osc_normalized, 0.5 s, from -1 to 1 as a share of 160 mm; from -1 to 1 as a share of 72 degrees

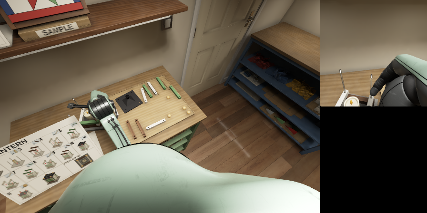R 583 195 210, 17 52 -83, 96 -29 1, 12, tips 20 34 149, 21 78 150, 8 52 88, -14 48 80. Base. Camera 97 -22 806, 52 -18 -83, -33 -95 0

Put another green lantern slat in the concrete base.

[0.237, -0.677, -0.130, -0.023, 0.011, -0.204, 0.79, 0.000, 0.000, 0.000, 0.000, 0.000, 0.000, 0.000, 0.000, 0.000, 0.000, 0.000, 0.000, 0.000, 0.000, 0.000]
